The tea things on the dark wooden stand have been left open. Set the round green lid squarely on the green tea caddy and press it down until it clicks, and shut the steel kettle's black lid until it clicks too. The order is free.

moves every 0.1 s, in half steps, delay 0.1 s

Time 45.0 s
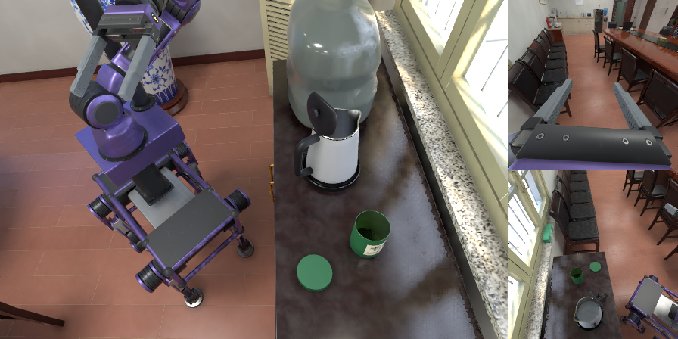C553 R433566335474530408405507530080e433596465

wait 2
R502504498501500496500
R505510493501500492500
R506516487502500486500
R510522483505500479500
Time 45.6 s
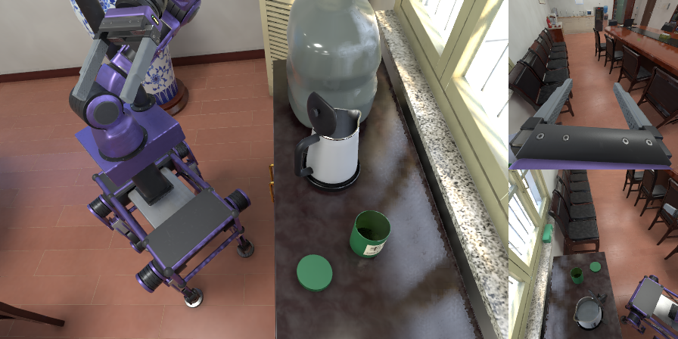C553 R434568333476532409406513530080e433595464

R514528480507500475500
R517536478508500469500e493474491
R521540475509502463500e489468489
R525544475511504456500e490464485
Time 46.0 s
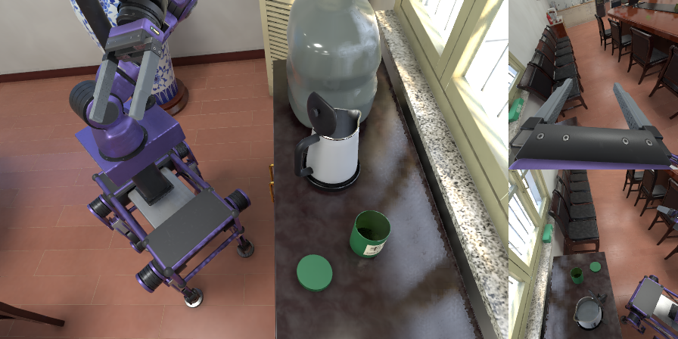C553 R438576328484543411411533532080e432589462

R531550476514506452500e490464483
R531556476515508446500e487460479
R535558477519510441500e487458475
R542558481522514437500e484454472
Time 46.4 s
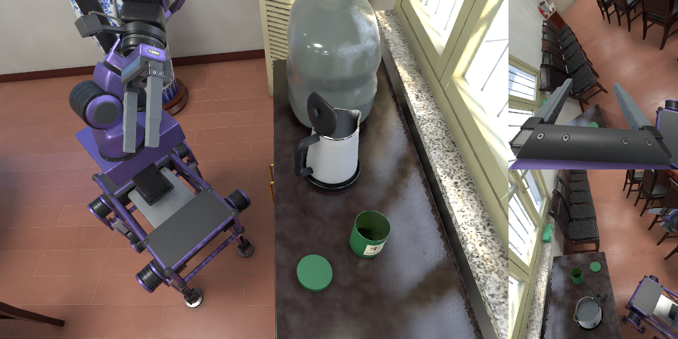C553 R445588323498556417434561543080e430581457

R546560484526518434500e480450470
R549560490532520430500e478450466
R554558495535524425500e475448465
R559554501541530424500e473448461
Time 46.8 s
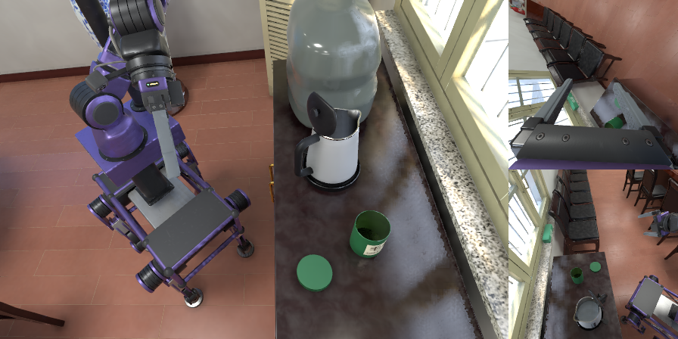C553 R456601320520569430481572566080e425570450

R562550508547534424500e469446458
R564544512551538423500e464448456
R567534518557540422500e460448453
R570526526565542419500e453446447
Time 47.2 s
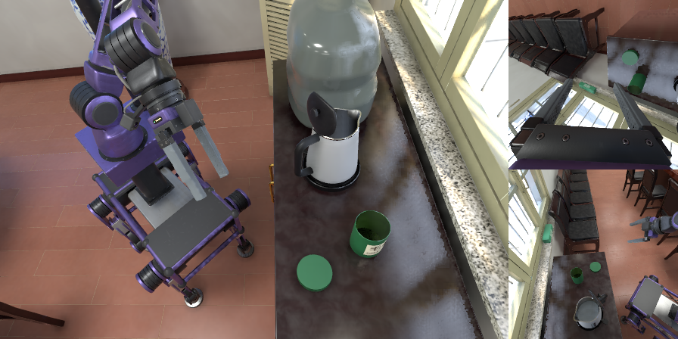C553 R473612324549572451545527585080e418559440

R570514530571542421500e446444442
R567500534572538429500e438446439
R561488537565528440500e432450438
R553478538548512452500e426456437
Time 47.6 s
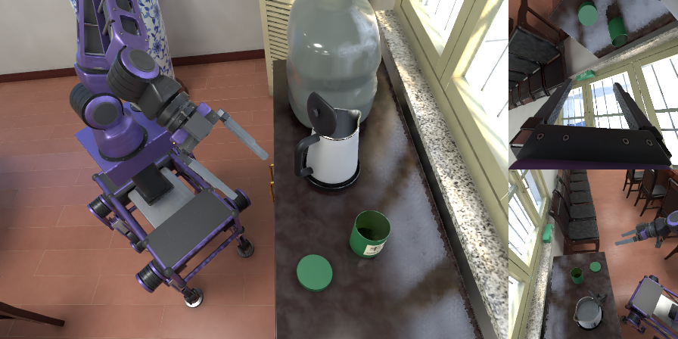C553 R485611330571563468563464569080e405548428

R543476535526498467500e421462435
R533478536503484479500e421468433
R527482535481470490500e423474431
R522488532462464499500e428482426
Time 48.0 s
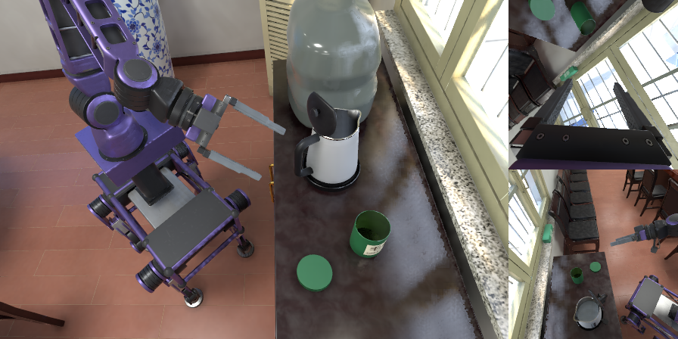C553 R494607338584551480547451573080e388541413

R520494528452462502500e436490425
R519500522450464504500e444498422
R521502507452474506500e451504415
R521506491465494506500e461510412
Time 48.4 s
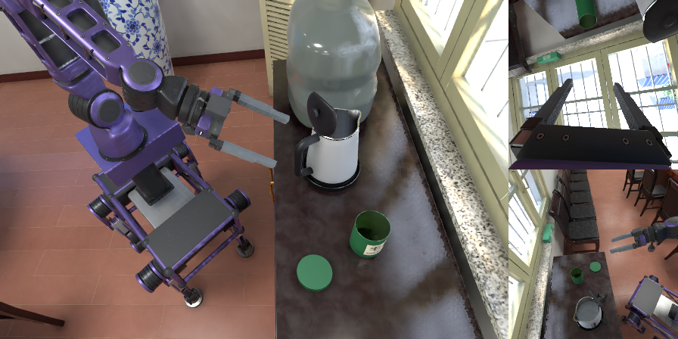C553 R498606342587547484527483595080e376540396

R513508472489518505500e472514423
R499512458510538503500e485514441
R486514449526552501500e493510459
R472520453536562500500e498510466
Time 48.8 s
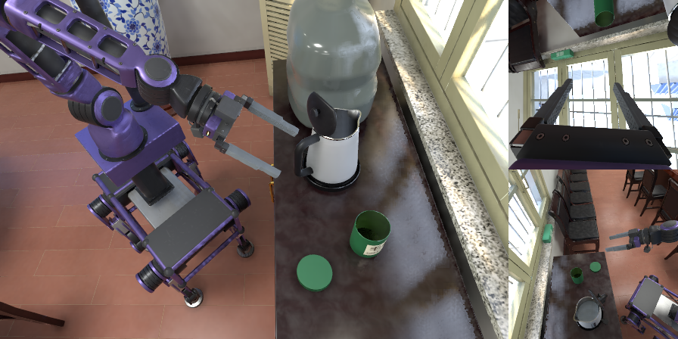C553 R498609334579551465550481585080e371543382

R463524462544568499500e501510472
R461526475548570496500e505510475
R459534493554570493500e507510473
R466536516559570491500e510510469
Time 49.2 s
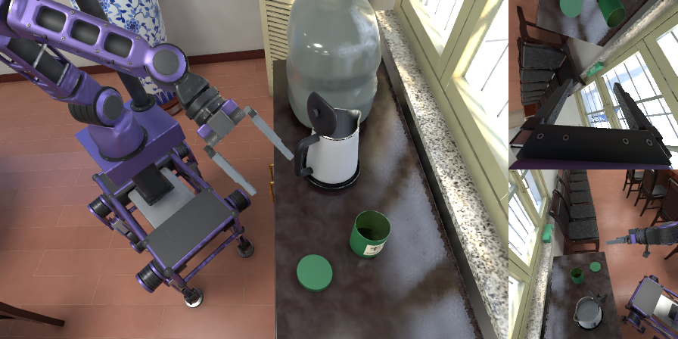C553 R490616329557565451582455536080e372545375

R481536541561564488500e516512468
R497536561561558488500e520516467
R510532577561550488500e526518467
R521526588559544489500e528516468
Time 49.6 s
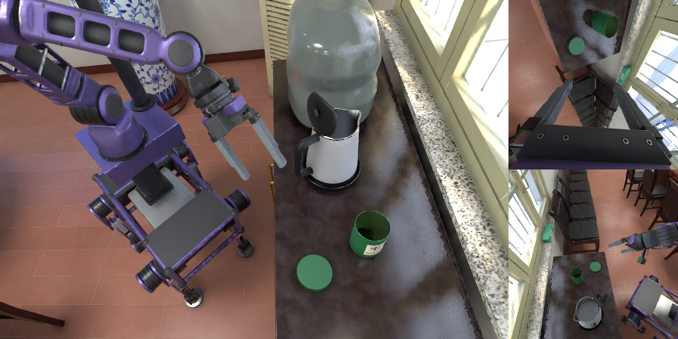C553 R488623341544582463580446474080e376548368

R528522593557538491500e531516470
R530518595556534493500
R530512593552530496500
R527508589548528498500
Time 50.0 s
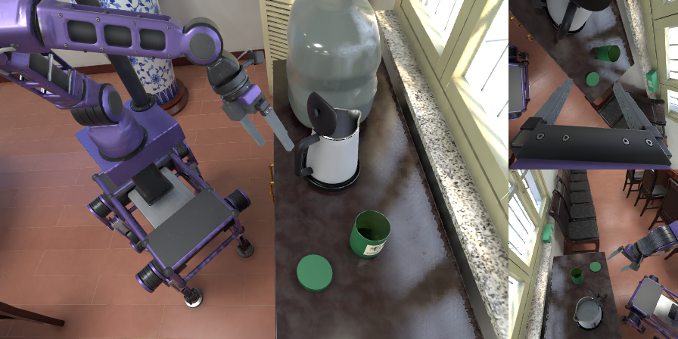C553 R495627362541590488564462434080e383551363

R524506582544526501500
R519504574539522503500
R516502566533518504500
R513500557529514503500
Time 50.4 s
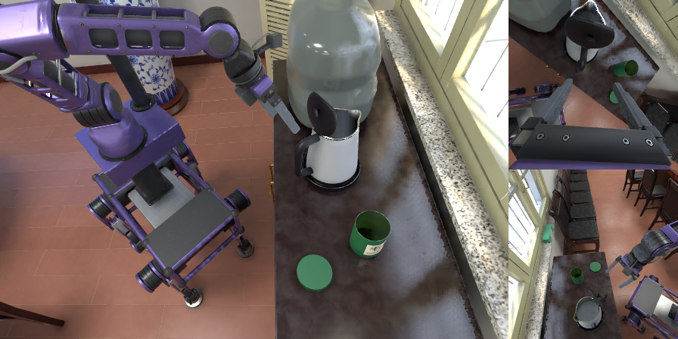C553 R499628379539592508551486415080e389554360

R510500545523512503500
R506500533517510504500
R503500524512506502500
R501500512
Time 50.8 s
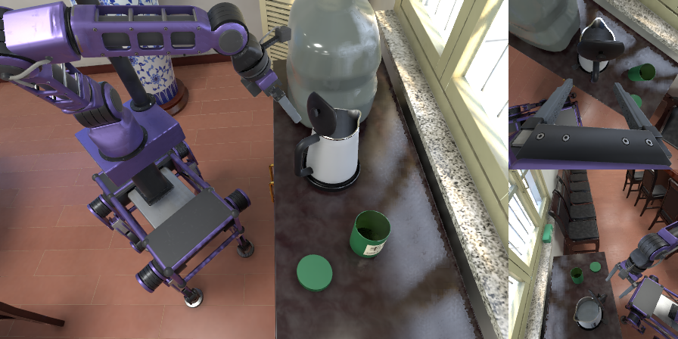C553 R501628387538591518545499410080e392556359

hold
R500500502500500500500
hold
hold
R514508500500500502464e519514488
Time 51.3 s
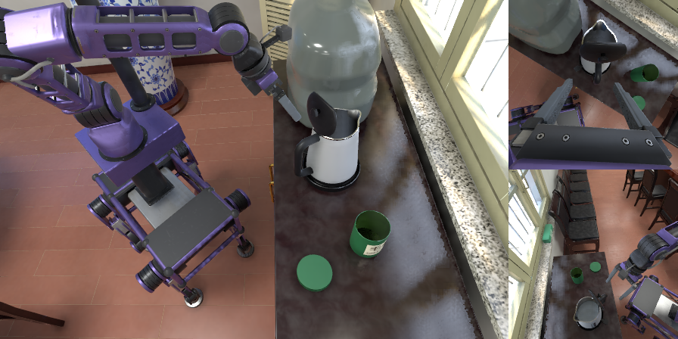C553 R501628388538591518544500410080e392556359

R531518502e535528477
R545526505e546532482
R549526506502498500500e551528492
R552524510e552524500
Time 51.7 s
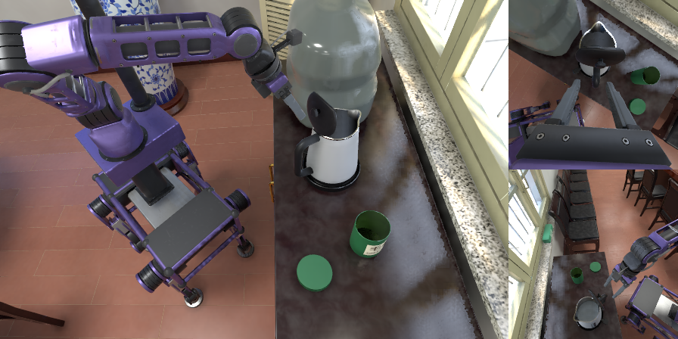C553 R508632388537591519545501411044e402562355

R550516514e551522504
R547506520498498498500
R543502521
R539504521
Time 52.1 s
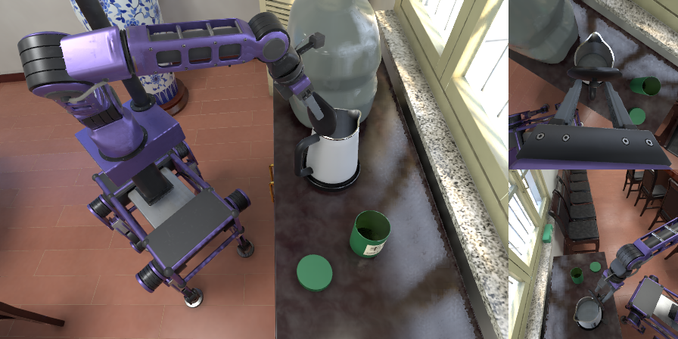C553 R519635392536591519546500411044e413567357

R539510521502498500500
R537516522
R535522520500498498500
R533526520
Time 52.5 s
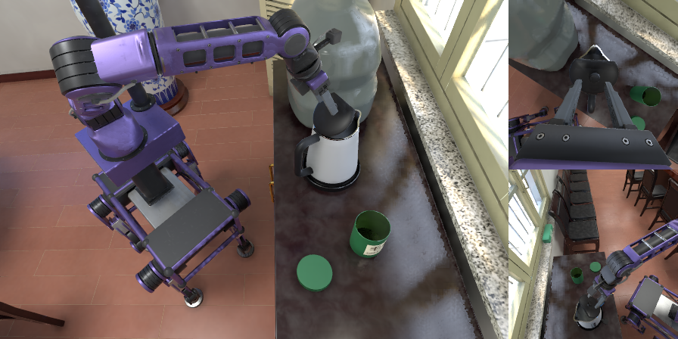C553 R529639397536591520547501412044e422572359

R530532516
R524536515500498500500
R520538512
R517534508
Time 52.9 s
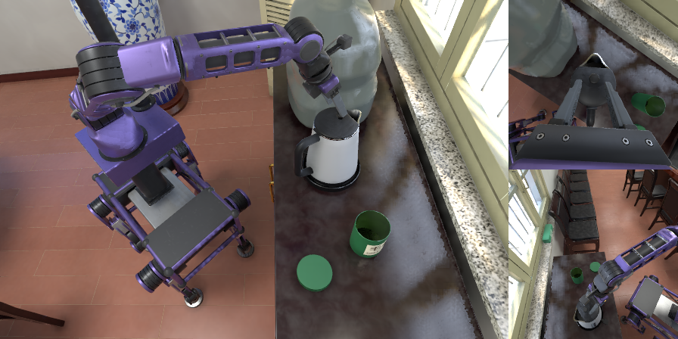C553 R534646400536591521548501412044e428577361

R513530504
R507522505500498498500
R502514502
R502506500500500500500
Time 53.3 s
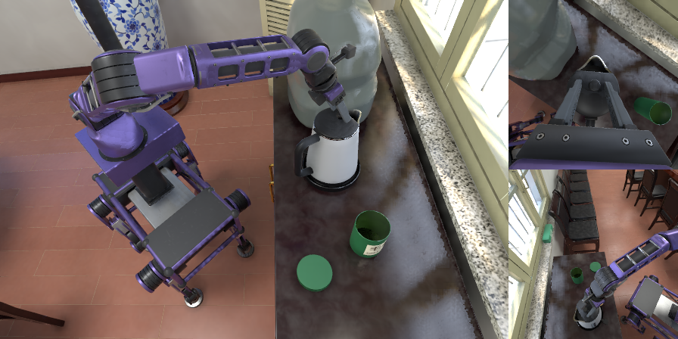C553 R536652401536591521549500413044e430579361

hold
hold
hold
R496482499
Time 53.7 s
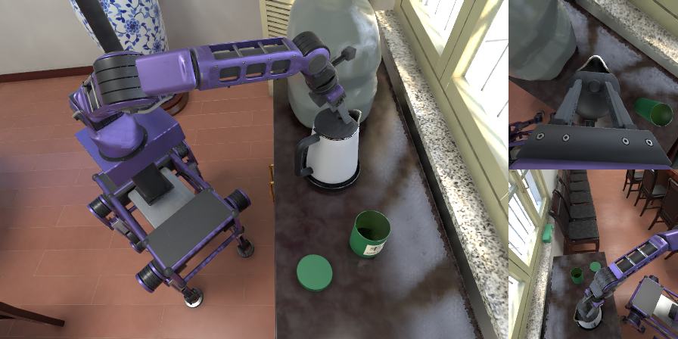C553 R536652401536591521549501413044e431579361

R491464493
R485458478500502498500
R479466460500506500500
R470490437500512500500
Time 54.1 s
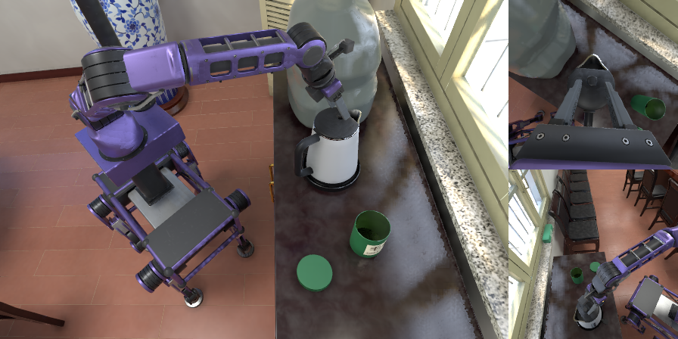C553 R533644396537591520547500412044e426575359

R468516419500514500500
R467530411500516500500
R467534413500516500500
R467538413500514500500
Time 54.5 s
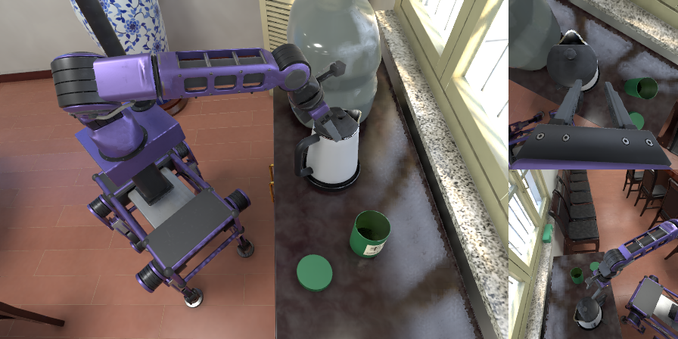C553 R526649378540590515536500407044e416574352

R467544413500514500500
R470544417500516500500
R470542417500516500500e471502479
R468544417500514500500
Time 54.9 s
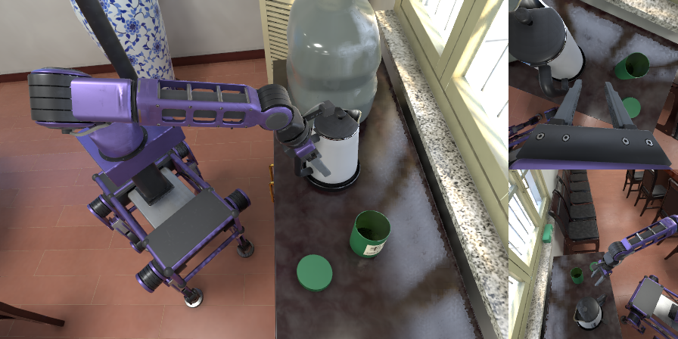C553 R518659359541590511525500403044e408575345

R468544417498514500500
R467544415498516500500
R469542415500516500500
R469542415500514500500
